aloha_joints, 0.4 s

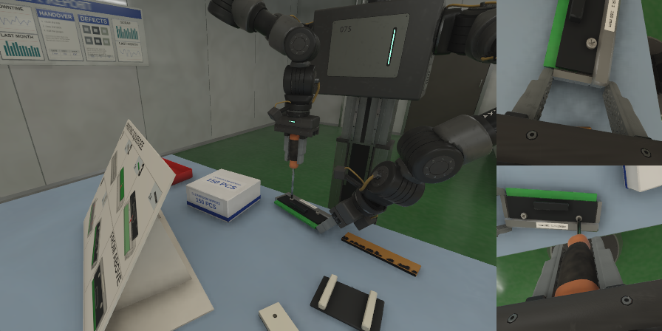R joints 102 6 -118 114 -61 1 17, 421 -68 155, 0 0 -100, -3 -100 0, 29. L joints 73 26 -112 87 -35 15 42, 467 72 18, -19 -58 -79, -95 32 0, 58. Torso joints 800. Base. Camera 1035 232 392, -75 -56 -36, -60 80 0
[1.272, 0.462, -1.950, 1.524, -0.606, 0.255, 0.729, 0.52, 1.785, 0.104, -2.052, 1.993, -1.071, 0.020, 0.297, 0.26, 0.800, 0.000, 0.000, 0.000]

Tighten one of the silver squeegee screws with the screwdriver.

[1.273, 0.461, -1.950, 1.523, -0.607, 0.257, 0.731, 0.43, 1.761, 0.120, -2.025, 1.993, -1.102, 0.008, 0.742, 0.00, 0.799, 0.000, 0.000, 0.000]
